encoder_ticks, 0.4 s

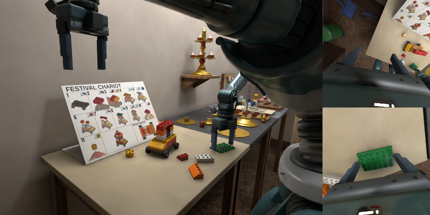R joints 82 53 -126 129 -123 61 103, 273 -205 20, -2 1 -100, -28 -96 -1, 103. L joints 106 65 -85 104 -79 106 51, 423 332 344, 1 0 -100, 19 -98 0, 88. Torso joints 426. Base. Camera -24 586 346, 62 -76 -21, -77 -64 3
2976,2648,611,3519,643,2744,3222,103,3249,2793,1081,3231,1147,3260,2634,88,426,0,0,2048

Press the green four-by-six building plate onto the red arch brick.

2976,2649,610,3519,643,2745,3222,65,3249,2793,1080,3231,1147,3260,2634,88,426,0,0,2048
